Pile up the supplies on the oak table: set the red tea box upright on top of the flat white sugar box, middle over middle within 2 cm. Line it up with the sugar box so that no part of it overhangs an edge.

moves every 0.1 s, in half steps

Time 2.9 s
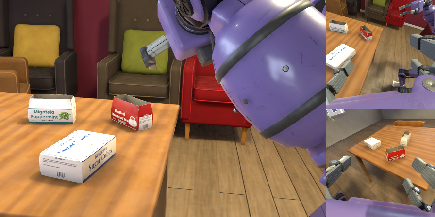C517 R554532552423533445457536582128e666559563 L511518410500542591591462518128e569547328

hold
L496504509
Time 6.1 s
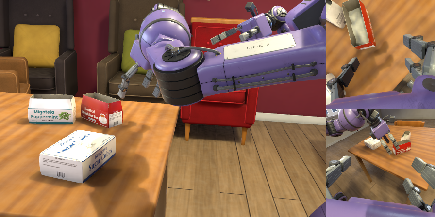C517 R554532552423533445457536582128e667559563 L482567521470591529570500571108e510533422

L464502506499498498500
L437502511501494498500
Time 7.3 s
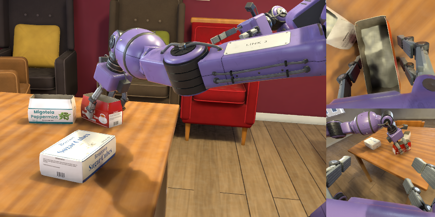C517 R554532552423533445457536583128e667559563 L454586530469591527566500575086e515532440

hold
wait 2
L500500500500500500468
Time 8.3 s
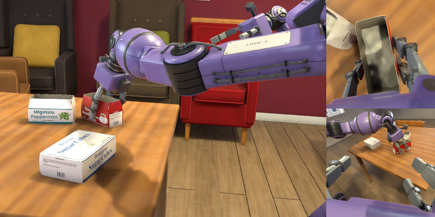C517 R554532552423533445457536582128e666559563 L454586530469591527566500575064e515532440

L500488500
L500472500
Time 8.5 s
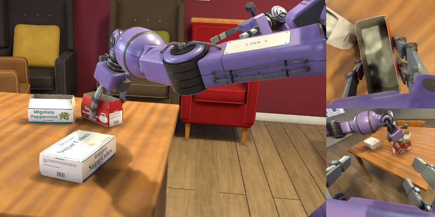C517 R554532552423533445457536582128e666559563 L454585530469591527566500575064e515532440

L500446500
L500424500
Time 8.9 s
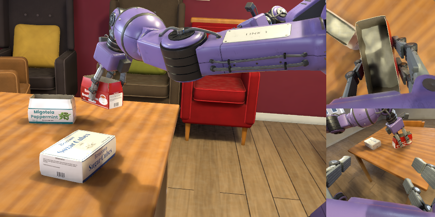C517 R554532552423533445457536582128e666559563 L454569530469591527566500575064e513525439

L501432502
L500450500
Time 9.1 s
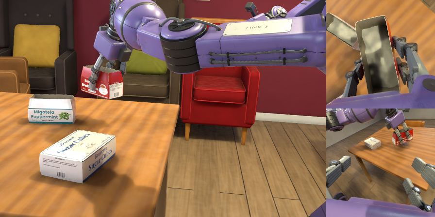C517 R554532552423533445457536582128e666559563 L454562530469591527566500575064e512520440

L499476498
hold
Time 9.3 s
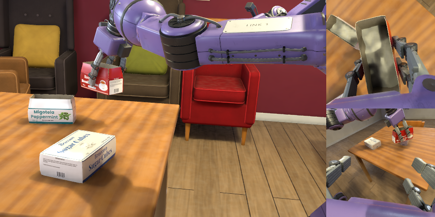C517 R554532552423533445457536582128e666559563 L454560530469591527566500575064e512519440

hold
hold
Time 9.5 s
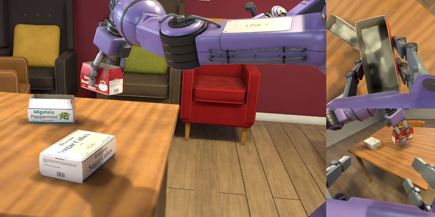C517 R554532552423533445457536582128e666559563 L454560530469591527566500575064e512519440

L499498488500506500500
L499498473500512500500
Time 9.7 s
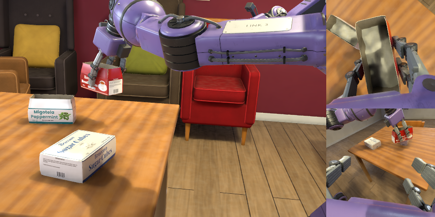C517 R554532552423533445457536582128e666559563 L454560528469591528568500573064e512519439

L499498451502520499500
L500498432502528499500e483526420
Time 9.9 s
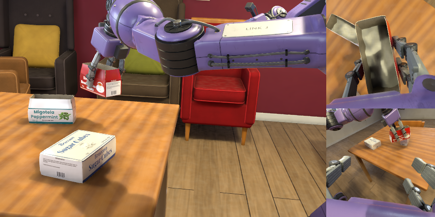C517 R554532552423533445457536582128e666559563 L454560522472591531574500567064e510521432

L498500418499534498500e485526415
L500502415499536498500
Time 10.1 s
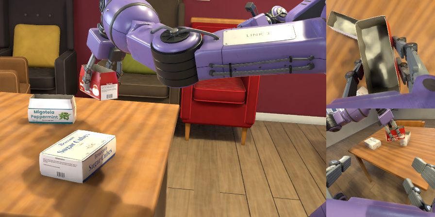C517 R554532552423533445457536582128e666559563 L454560513476591534582500557064e508524423

L500500415499538498500
L499500413500538500500
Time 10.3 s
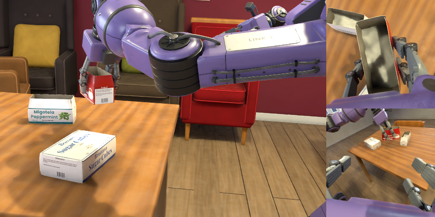C517 R554532552423533445457536582128e666559563 L454560504482591537590500545064e507525414

L499502413500536500500
L499504413499536498500
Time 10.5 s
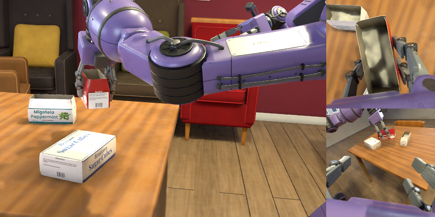C517 R554532552423533445457536582128e666559563 L453560495486591540595500532064e507527405

L499504413499538498500
L499504413499538498500
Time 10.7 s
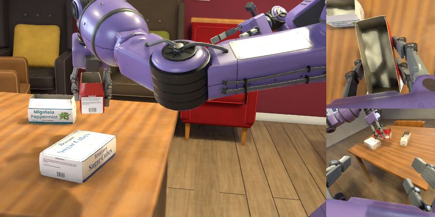C517 R554532552423533445457536582128e666559563 L453561485493591541598500518064e508527398

L499506411500536500500
L499506411500536500500
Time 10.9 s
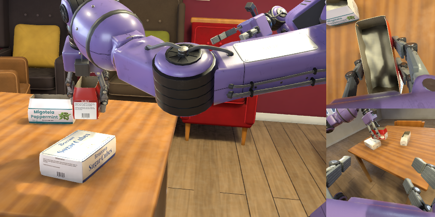C517 R554532552423533445457536582128e666559563 L453562475498591542600500505064e509527391

L499508413499536498500
L500508415499536498500
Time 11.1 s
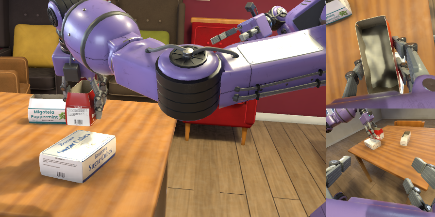C517 R554532552423533445457536582128e666559563 L453563466504591542600499491064e510527386

L500508417500536500500
L501508425500532500500
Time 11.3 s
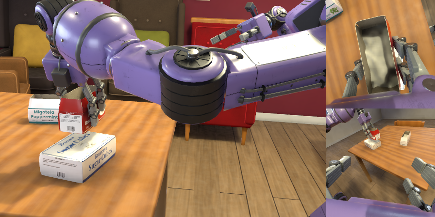C517 R554532552423533445457536582128e666559563 L453564457510591541597500477064e511527382

L499506444500524500500
L499504465500514500500
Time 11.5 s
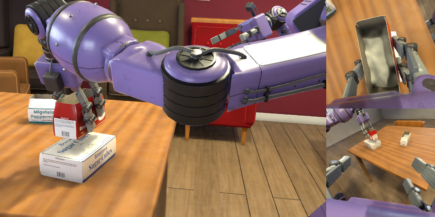C517 R554532552423533445457536582128e666559563 L453564452513591540595500470064e512527379

L500500484498506501500
hold
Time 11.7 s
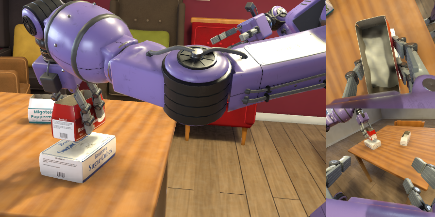C517 R554532552423533445457536582128e666559563 L453564450513591540595500468064e512527379

hold
hold
L500500500
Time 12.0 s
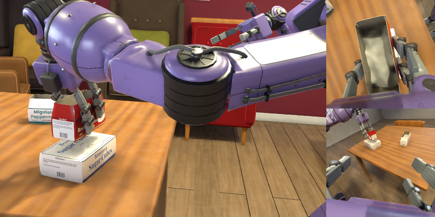C517 R554532552423533445457536582128e666559563 L453564450513591539595500468064e512526379

L500502500
L500512500
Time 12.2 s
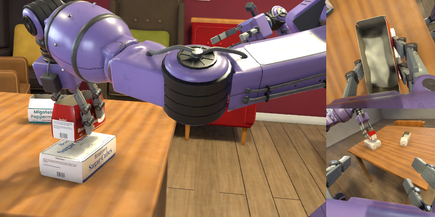C517 R554532552423533445457536582128e666559563 L453565450513591539595500468064e512527379

L500524500
L500534500
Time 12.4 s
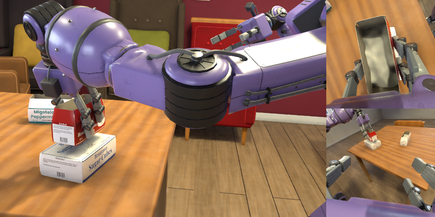C517 R554532552423533445457536582128e666559563 L453568450513591539595500468064e513528379

L499534498499500498500
L499524498
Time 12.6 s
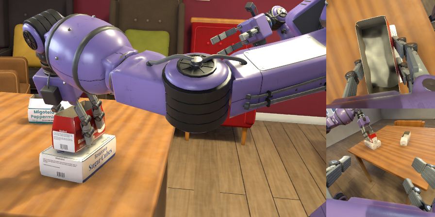C517 R554532552423533445457536582128e666559563 L453572450514591539595499468064e513529379

L500514500
hold
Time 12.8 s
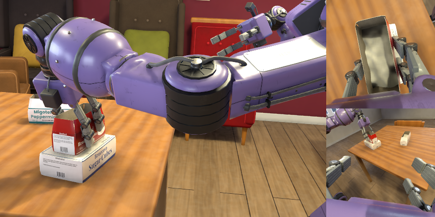C517 R554532552423533445457536582128e666559563 L453573450514591539595499468064e513530379

hold
hold
L500502500500500500518
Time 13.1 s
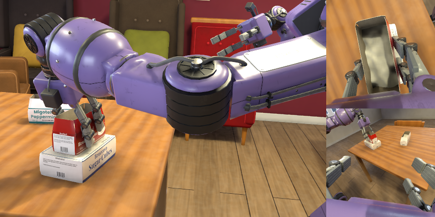C517 R554532552423533445457536582128e666559563 L453573450514591539595499468064e513530379

hold
hold
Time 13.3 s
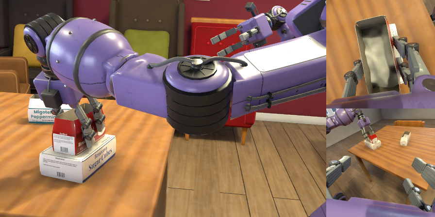C517 R554532552423533445457536582128e666559563 L453573450513591539595500468073e513530379

hold
hold
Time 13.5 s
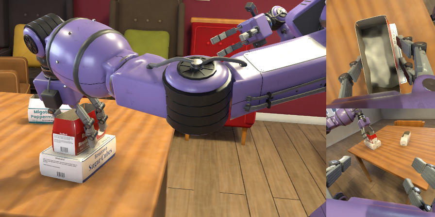C517 R554532552423533445457536582128e666559563 L453573450514591539595499468082e513530379

hold
L499496498500500500540
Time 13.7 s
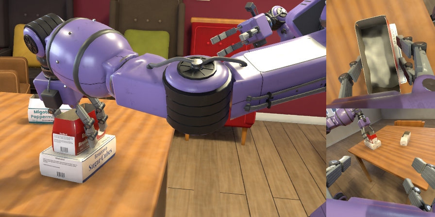C517 R554532552423533445457536582128e666559563 L453573450514591539595499468084e513530379

L497480490500500500540
L493460483500500500538
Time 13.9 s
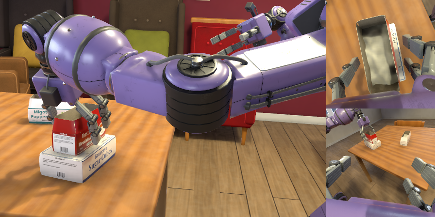C517 R554532552423533445457536582128e666559563 L453570449514591539595499468114e513529379

L491434475
L490412470
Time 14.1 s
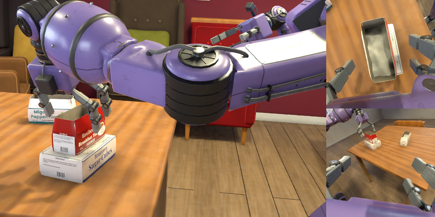C517 R554532552423533445457536582128e666559563 L452562446514591539595499468127e513526378

L490400470
L491400475
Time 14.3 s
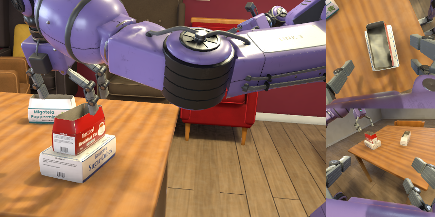C517 R554532552423533445457536582128e666559563 L451551443514591539595500468128e512520377

L493418481
L496440486
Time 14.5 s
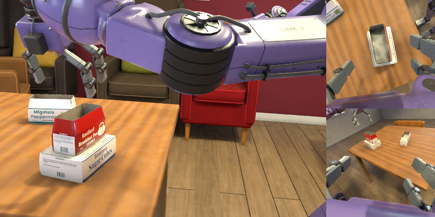C517 R554532552423533445457536582128e666559563 L450543441514591539595499468128e511515378

L498470492
hold
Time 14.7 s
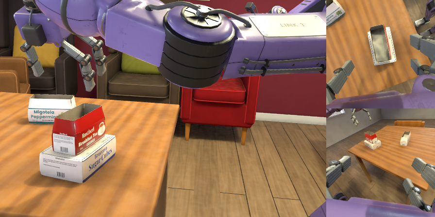C517 R554532552423533445457536582128e666559563 L450540440514591539595499468128e511513378

hold
hold
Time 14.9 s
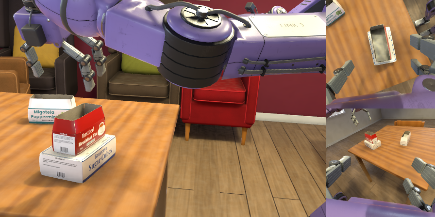C517 R554532552423533445457536582128e666559563 L450540440514591539595499468128e511513378

hold
hold
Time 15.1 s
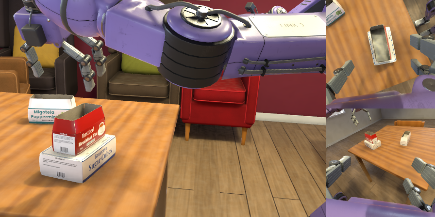C517 R554532552423533445457536582128e666559563 L450540440514591539595499468128e511513378

hold
hold
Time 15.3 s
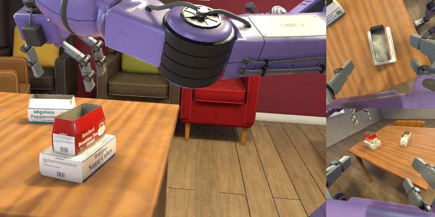C517 R554532552423533445457536582128e666559563 L450540440514591539595499468128e511513378

hold
hold
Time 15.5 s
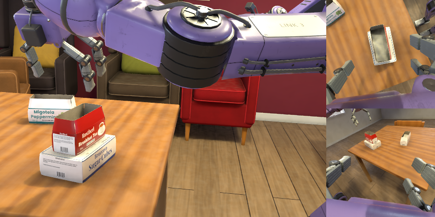C517 R554532552423533445457536582128e666559563 L450540440514591539595499468128e511513378

done
